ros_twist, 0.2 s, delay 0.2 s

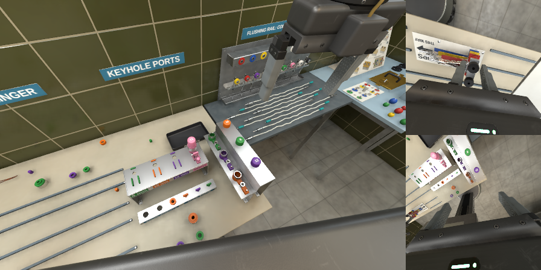R 327 -206 523, 0 0 -100, 0 -100 0, 110. L 39 566 102, 0 1 -100, -32 95 0, 34. Base. Camera 124 -11 689, 61 -9 -79, -14 -99 0

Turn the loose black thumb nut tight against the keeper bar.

right_twist: {linear: {x: 0.000, y: 0.000, z: 0.000}, angular: {x: 0.00, y: 0.00, z: 0.00}}
right_gripper: {position: 0.110}
left_twist: {linear: {x: 0.000, y: 0.002, z: 0.001}, angular: {x: -0.01, y: -0.01, z: 1.03}}
left_gripper: {position: 0.019}
cmd_vel: {linear: {x: 0.000, y: 0.000}, angular: {z: 0.00}}
